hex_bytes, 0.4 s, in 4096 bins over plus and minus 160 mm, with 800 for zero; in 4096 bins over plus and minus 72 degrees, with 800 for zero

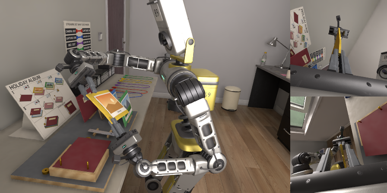R -206 263 739, 51 55 -66, -68 73 8, 35. L -111 361 693, -59 -63 51, 69 -72 -8, 5. Base. Camera 545, 1 34 94, 100 -4 0

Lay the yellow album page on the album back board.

7ED7FD71B7D482F7C9AEE8C678870E8BF82D7C1FFF800800800
